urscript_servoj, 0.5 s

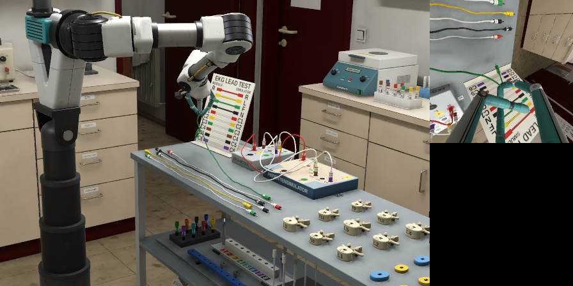R joints 95 32 -124 114 35 -32 67, 605 76 165, 43 51 -75, 48 57 66, 28, tips 0 53 154, 5 1 196, -3 -1 194. Torso joints 488. Base. Camera -838 -1829 763, 60 75 -28, 79 -62 2
servoj([1.6558, 0.5594, -2.1645, 1.9904, 0.6105, -0.5516, 1.1687])
rq_move(214)
set_thumb([0.000, 0.053, 0.154])
set_index([0.005, 0.001, 0.196])
set_middle([-0.003, -0.001, 0.194])
set_torso([0.488])
set_base([0.000, 0.000, 0.0000])

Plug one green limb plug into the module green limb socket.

servoj([1.6588, 0.4133, -2.2305, 1.8523, 0.7238, -0.3415, 0.9703])
rq_move(196)
set_index([-0.012, -0.003, 0.188])
set_middle([0.014, 0.000, 0.188])
